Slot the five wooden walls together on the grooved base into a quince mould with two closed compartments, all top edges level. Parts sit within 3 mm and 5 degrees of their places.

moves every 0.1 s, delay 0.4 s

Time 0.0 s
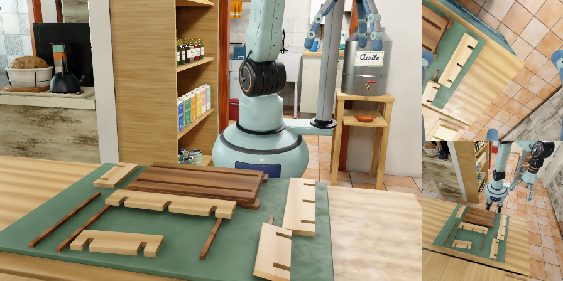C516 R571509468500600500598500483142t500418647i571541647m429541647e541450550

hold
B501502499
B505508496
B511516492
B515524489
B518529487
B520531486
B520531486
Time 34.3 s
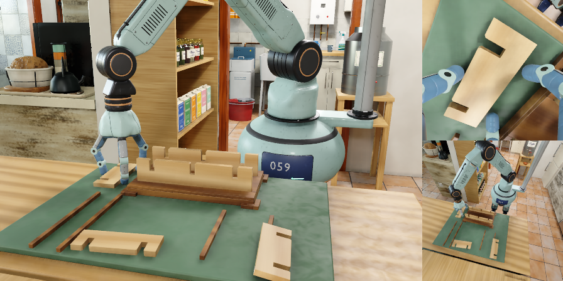C516 R446583475500600500597500477073t500457647i539522647m461522647e503463507

Rt500506499i496496499m504496499
hold
R500499499
R500496500
R500493500
R500490500
R500487500
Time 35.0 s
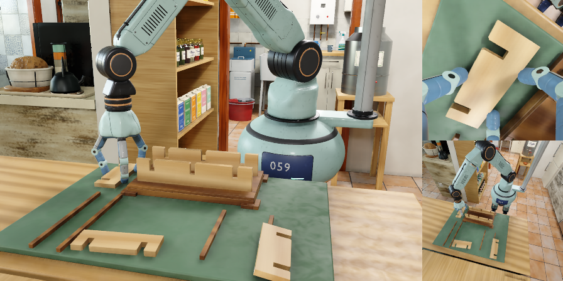C516 R446584475500600500597501477066t500459646i535521646m465521646e503463507

R500484500
R500483500
R500484500
R500489500
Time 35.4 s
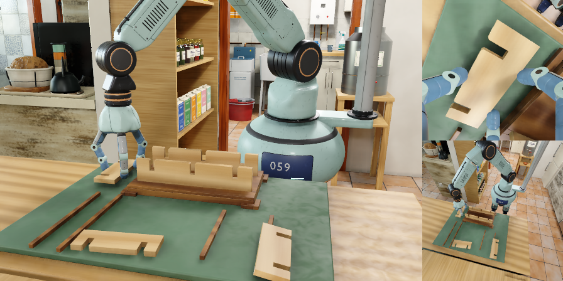C516 R446580475499600500597501477065t500459646i535521646m465521646e504462508

hold
hold
hold
R510486497
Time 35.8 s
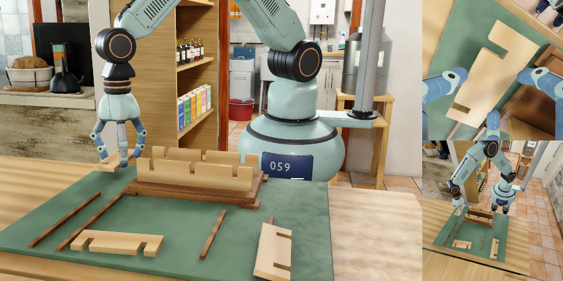C516 R446573475499600500597501477065t500459646i535521646m465521646e506459510

R521473493499500498500
R535473489498500492500
R547480486496500484500
R551486484495501478500
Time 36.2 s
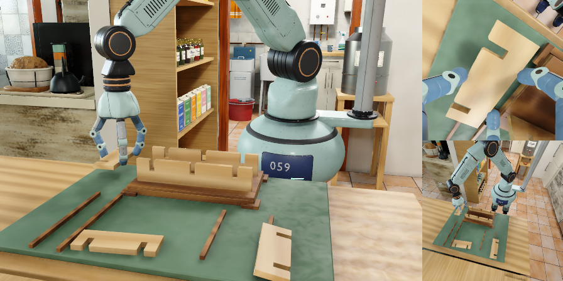C516 R447572474500600500597501477065t500459646i535521646m465521646e507458510

R554490483494501475500
R554494482493501474500
R553496483493501474500
R544498486495500479500
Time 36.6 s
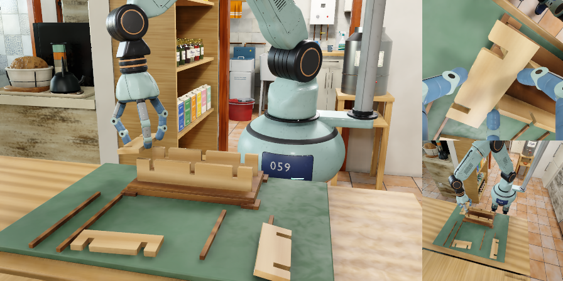C516 R464561469515599496596485477065t500459646i534521646m466521646e514452512

R534499489497500485500
R518500494498500492500
R506500498
hold
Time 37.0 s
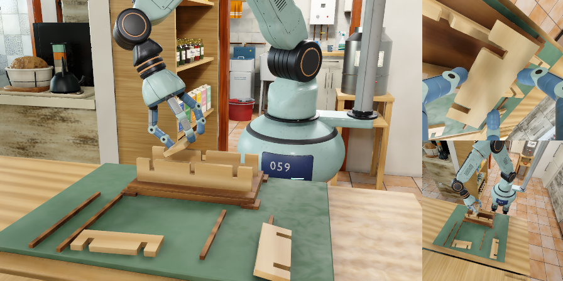C516 R488559462548587487584450478065t500459646i534521646m466521646e515452510

hold
R500503501500501500500
R500506503
R497508503i498496500m502496500
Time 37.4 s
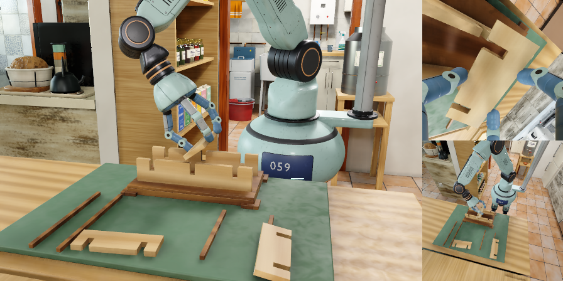C516 R495558459556581485579442480065t500459646i534521646m466521646e514453509

R493509503
R491509503
R491508502
R492506502
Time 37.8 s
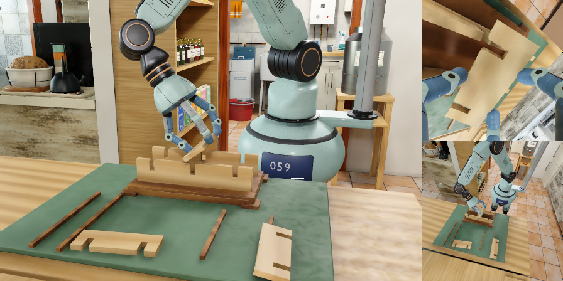C516 R494560460556581485579442479065t500459646i534521646m466521646e513454509

R493505502
R495503501
R497502501t500504500i499497500m501497500
Rt500501500i500499500m500499500
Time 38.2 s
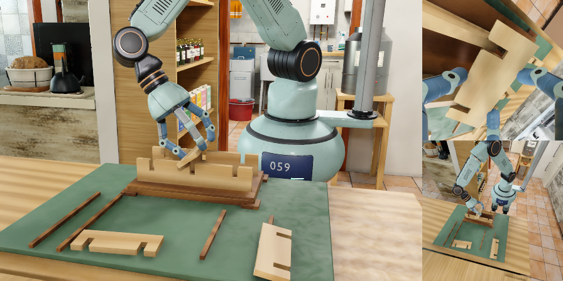C516 R491564461556581485578442479065t500459647i534521646m466521646e510457508

R500500500t500499500i501501500m499501500
Rt500497500i503502500m497502500
Rt500496500i505503500m495503500
Rt500494500i507503500m494503500
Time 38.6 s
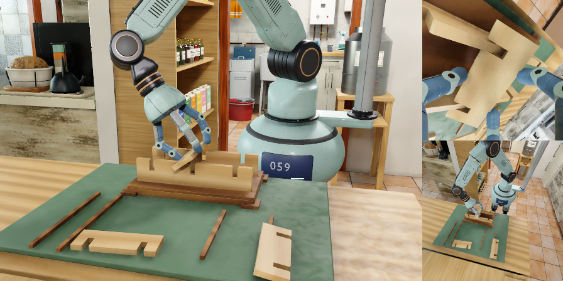C516 R489565462556581485578442479066t500458647i534521647m465521646e509458508

Rt500496500i505502500m495502500
hold
R500500500500500502500
R501499500503500510500
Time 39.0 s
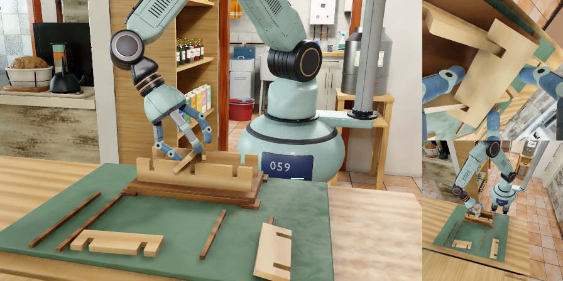C516 R489565462556581485579442479074t500454647i538523647m462523646e509458508

R502498500506501519500t500506500i495497500m505497500
R503498500507501524500t500512500i490494500m510494500
R502498500507500525500t500512500i490494500m510494500
R502498500506500524500t500512500i490494500m510494500
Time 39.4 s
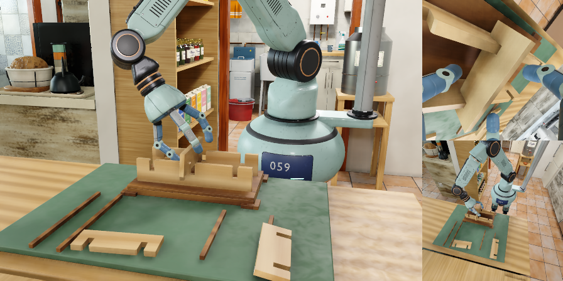C516 R489565462554583485580444479081t500451647i541524647m458524646e509457508

R502498499506500522500t500513500i490494500m510494500
R501499499505500517500t500513500i490494500m510494500
R501499499503500511500t500513500i490494500m510494500
R500500500501500506500t500513500i489494500m510494500
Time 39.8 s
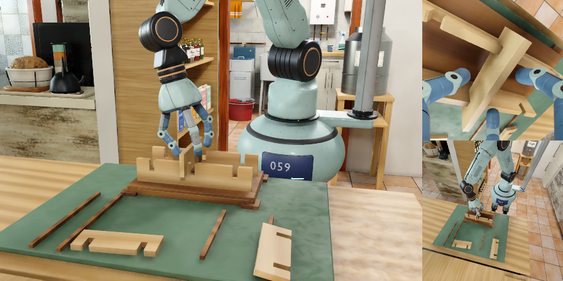C516 R489565462522597494594477474059t500463647i533519647m467519647e522448510

R500500500t500506500i489494500m511494500
R500500500t500506500i495497500m505497500
Ri495497500m505497500
Rt500504498i497498498m503498498
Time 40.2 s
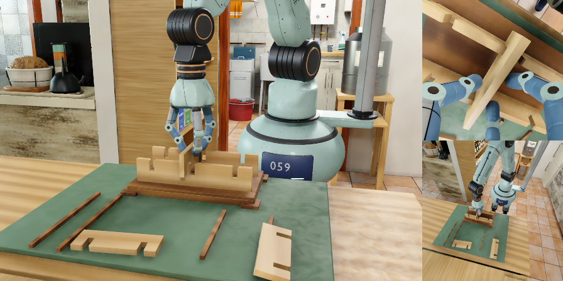C516 R489564462500600499596500473030t500479647i521512647m479512647e531444511

Rt500504497i495496497m505496497
hold
Rt500507497i496496498m504496498
Rt500506498m502497499
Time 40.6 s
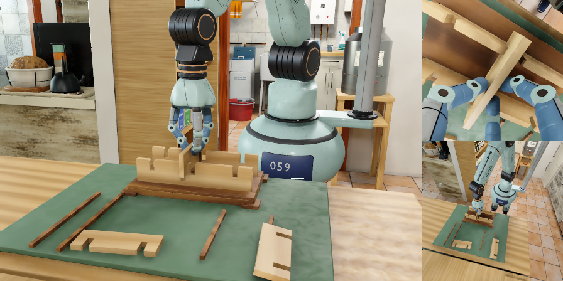C516 R489564462499600499596501473015t500485648i513509647m486509647e532444511

hold
R501500500t500508497i497495498m503495498
R504500499500499500500t500512495i493492496m508493496
R508499498t500513494i488492493m512492493
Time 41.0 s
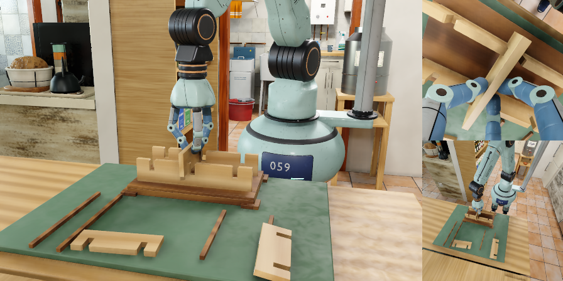C516 R489564462499600499596501473011t500485647i511508646m489508646e532444511

R509499498501499500500i489492493
R507500499i493492494m506492495
R504502499500499500500t500511495i494493496m506493496
R502505499m505494496
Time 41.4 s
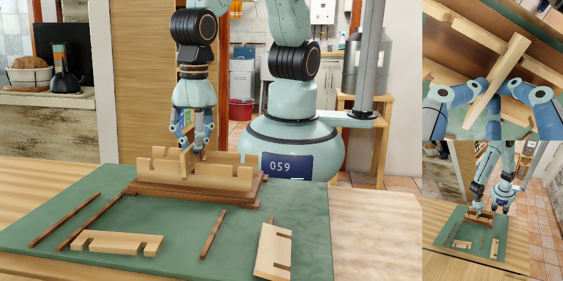C516 R490564461499600499597501474008t500486647i509507645m491507645e532444511

R500508500t500510495i495494496
R500510500i495494496m504494497
R500511500
R500511500t500510496i496494497
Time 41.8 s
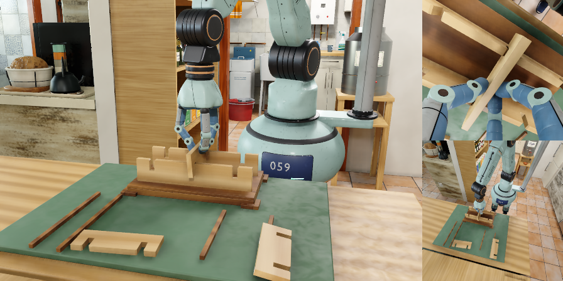C516 R492565461499600500597501475006t500486647i506507644m493507644e533443511

R500509500
R500506500t500507496i496495497m504495497
Rt500502499i499498499m501498499
R500502501t500499500i501500500m499500500
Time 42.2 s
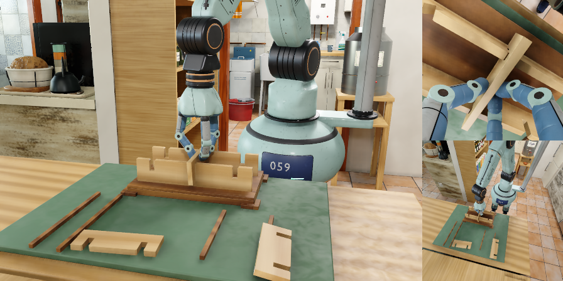C516 R493569461499600500597501475006t500486647i506507644m493507644e532445509

Rt500497500i503501500m497501500
Rt500495500i505502500m495502500
Rt500493499i510503501m490503501
Ri510502502m490503502
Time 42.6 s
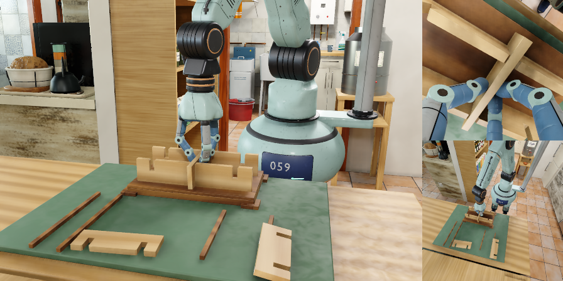C516 R493571461499600500597501475007t500486647i507508645m493508644e531446507

Rt500498500m494501502
Ri503500501
hold
hold
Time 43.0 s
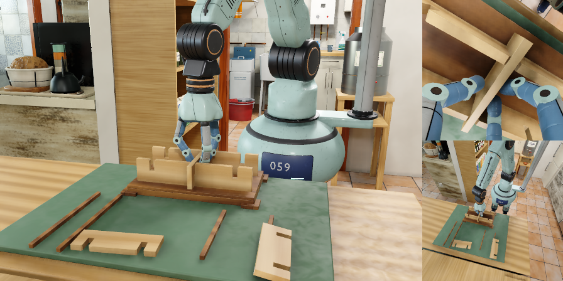C516 R492571461499600500597501475021t500479647i514510645m486510645e531446507

R500493500
R500485500i501500501
R500480500i501500500
R499480498500503500500t500495500i505503500m495502500
R493485487500515500500
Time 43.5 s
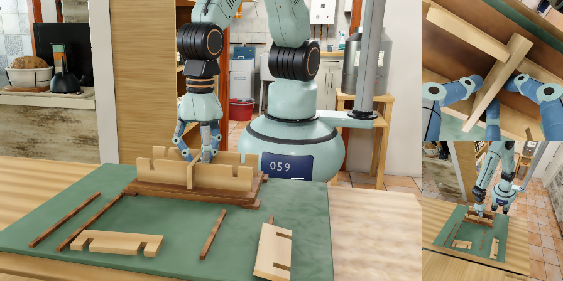C516 R492571461499600500597501475026t500478647i518511646m482511647e531446507

R488491475500529499500m495502500
R484496468500539499500t500486500i512507500m487507500
R482498464500543500500t500478500i519511500m480512500
R481499462500545500500m483510500
